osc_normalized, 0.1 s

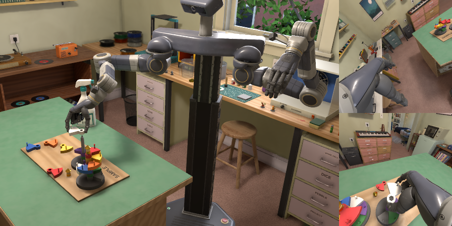R 476 -446 182, 44 10 -89, 23 -97 0, 40, tips 15 10 124, 15 84 125, 6 45 62, -10 42 56, -22 41 51. L 372 339 437, 2 -5 -100, -92 38 -4, 96, tips 15 12 123, 21 -106 124, 4 -106 125, -13 -107 122, -28 -104 102. Base. Camera 1634 304 885, -87 -25 -42, -29 96 3

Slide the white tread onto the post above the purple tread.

[0.000, 0.000, 0.000, 0.000, 0.000, 0.000, 0.49, 0.000, 0.000, 0.000, 0.000, 0.000, 0.000, 0.000, 0.000, 0.000, 0.000, 0.000, 0.000, 0.000, 0.000, 0.000, 0.000, 0.000, 0.000, 0.000, 0.000, 0.000, -1.00, 0.000, 0.000, 0.000, 0.000, 0.000, 0.000, 0.000, 0.000, 0.000, 0.000, 0.000, 0.000, 0.000, 0.000, 0.000, 0.000, 0.000, 0.000]
